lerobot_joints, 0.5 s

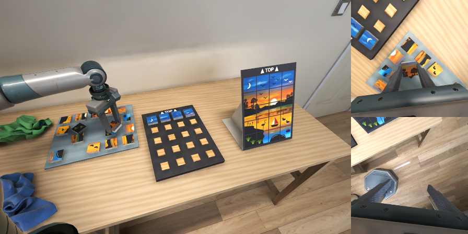R joints 3 112 5 127 -67 83 -144, 385 -461 274, 0 0 -100, 0 -100 0, 128. L joints 77 69 -84 109 84 -86 -56, 527 438 72, 0 0 -100, -100 10 0, 50. Torso joints 631. Base. Head 17 44. Camera 132 24 610, 69 21 -70, 29 -96 0
{"right_j1.pos": 3.0, "right_j2.pos": 112.4, "right_j3.pos": 4.8, "right_j4.pos": 127.0, "right_j5.pos": -67.3, "right_j6.pos": 82.8, "right_j7.pos": -144.1, "right_grip.pos": 100, "left_j1.pos": 77.1, "left_j2.pos": 69.3, "left_j3.pos": -83.7, "left_j4.pos": 109.4, "left_j5.pos": 83.7, "left_j6.pos": -86.1, "left_j7.pos": -55.6, "left_grip.pos": 39, "t1.pos": 631.0, "forward.pos": 0.0, "left.pos": 0.0, "turn_left.pos": 0.0, "pan.pos": 17.0, "tilt.pos": 44.0}

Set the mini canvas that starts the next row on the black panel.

{"right_j1.pos": 3.1, "right_j2.pos": 112.4, "right_j3.pos": 4.8, "right_j4.pos": 127.0, "right_j5.pos": -67.2, "right_j6.pos": 82.8, "right_j7.pos": -144.1, "right_grip.pos": 100, "left_j1.pos": 76.0, "left_j2.pos": 61.8, "left_j3.pos": -81.3, "left_j4.pos": 108.8, "left_j5.pos": 82.6, "left_j6.pos": -88.8, "left_j7.pos": -4.1, "left_grip.pos": 34, "t1.pos": 631.0, "forward.pos": -0.1, "left.pos": 0.1, "turn_left.pos": 0.0, "pan.pos": 17.0, "tilt.pos": 44.0}
